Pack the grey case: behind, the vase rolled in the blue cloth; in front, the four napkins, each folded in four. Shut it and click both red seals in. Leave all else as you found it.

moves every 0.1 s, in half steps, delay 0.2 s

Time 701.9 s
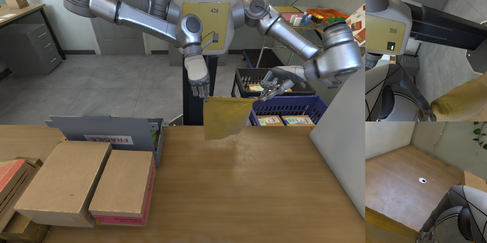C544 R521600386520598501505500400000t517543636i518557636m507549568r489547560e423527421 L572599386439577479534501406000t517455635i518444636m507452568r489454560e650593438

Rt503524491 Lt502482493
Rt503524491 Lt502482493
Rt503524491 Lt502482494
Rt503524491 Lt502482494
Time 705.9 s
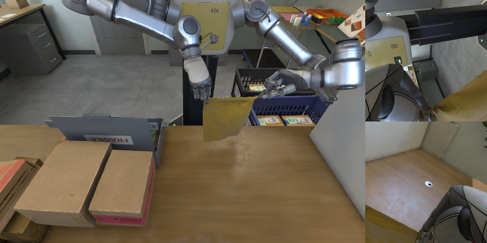C544 R520600383517598503516500401000t517543636i518557636m507549568r489547560e422525422 L573600389416550481523501403000t518455635i518444636m507452568r489454560e651604446

Rt503524491 Lt502482494
Rt503524491 Lt502482494
R496498502t503524491 Lt502482494
R494498502t503524491 Lt502482493
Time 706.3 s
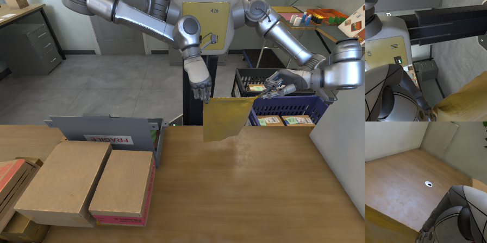C544 R520600383517598503516500401000t517543636i518557636m507549568r489547560e422525422 L573600389416550481523501403000t518455635i518444636m507452568r489454560e651604446

Rt503524491 Lt502482493
R494500502t503524491 Lt502482493
R492500502t503524491 Lt502482493
Rt503524491 Lt502482493
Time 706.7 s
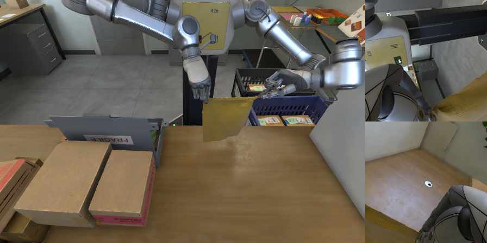C544 R520600383517598503516500401000t517543636i518557636m507549568r489547560e421525422 L573600389416550481523501403000t517455635i518444636m507452568r489454560e651604446

R494498502t503524491 Lt502482493
R494498502t503524491 Lt502482493
Rt503524491 Lt502482494
Rt503524491 Lt502482494
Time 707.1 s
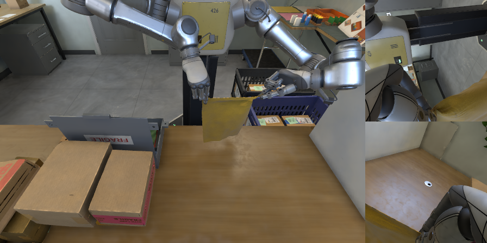C544 R519600383517598503516500401000t517543636i518557636m507549568r489547560e421525423 L573600389416550481523501403000t517455635i518444636m507452568r489454560e651604446

Rt503524491 Lt502482494
Rt503524491 Lt502482493
Rt503524491 Lt502482493
Rt503524491 Lt502482493
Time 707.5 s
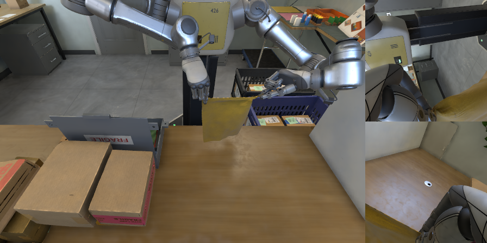C544 R519600383517598503516500401000t517543636i518557636m507549568r489547560e421525423 L573600389416550481523501403000t518455635i518444636m507452568r489454560e651604446

Rt503524491 Lt502482493
Rt503524491 Lt502482493
Rt503524491 Lt502482493
Rt503524491 Lt502482493
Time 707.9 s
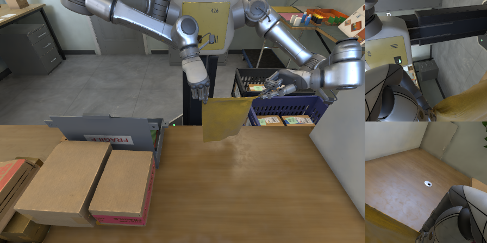C544 R519600383517598503516500401000t517543636i518557636m507549568r489547560e421525423 L573600389416550481523501403000t518455635i518444636m507452568r489454560e651604446

Rt503524491 Lt502482493
Rt503524491 Lt502482494
Rt503524491 Lt502482494
Rt503524491 Lt502482493
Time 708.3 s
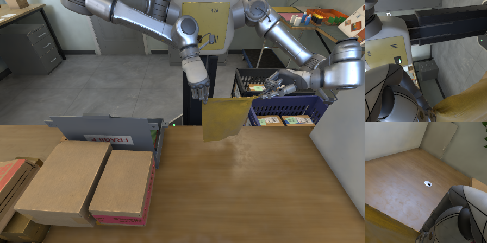C544 R519600383517598503516500401000t517543636i518557636m507549568r489547560e421525423 L573600389416550481523501403000t518455635i518444636m507452568r489454560e651604446

Rt503524491 Lt502482493
Rt503524491 Lt502482493
Rt503524491 Lt502482493
Rt503524491 Lt502482493
Rt503524491 L500498502500500496500t502482493
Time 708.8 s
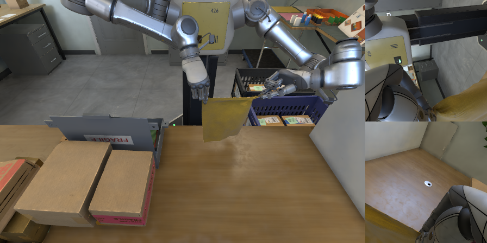C544 R519600383517598503516500401000t517543636i518557636m507549568r489547560e421525423 L573600389416550481523501403000t518455635i518444636m507452568r489454560e651604446

Rt503524491 L500496502502500492500t502482493
Rt503524491 L498496504504498488500t502482494
R498498502t503524491 L498494504506498482500t502482494
Rt503524491 L498494502506498478500t502482493
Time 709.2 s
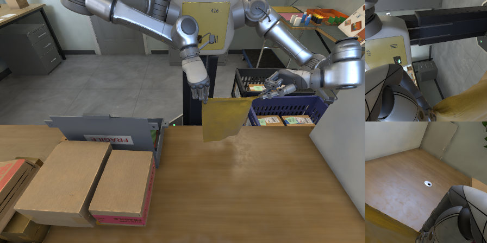C544 R519600383517598503516500401000t517543636i518557636m507549568r489547560e421525423 L573600389417553481523501403000t518455635i518444636m507452568r489454560e651602445

R498498504t503524491 L498494502506496476500t502482493
Rt503524491 L498494502508496476500t502482493
R500498502t503524491 L498494502508496474500t502482493
Rt503524491 L498494502508496474500t502482493e504456478
